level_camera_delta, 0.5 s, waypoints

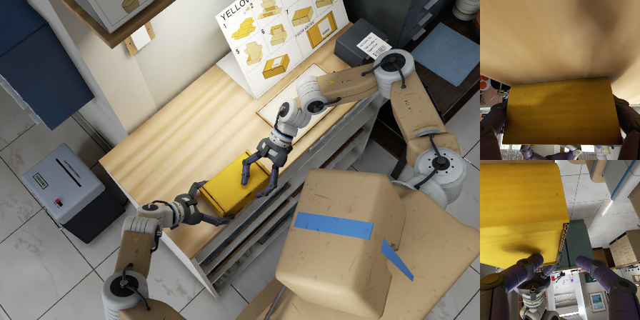R -48 1272 487, -49 62 -61, 68 -17 -72, 40, tips 0 -29 146, 0 27 147. L -144 1325 469, 67 62 42, -53 0 85, 102, tips 0 61 146, 0 -58 146. Base. Camera 1347, -6 91 41, 100 6 0

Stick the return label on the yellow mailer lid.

R524475541511501508479t500509500i500490499 L500500501500500500485t500489501i500518501 B500500500
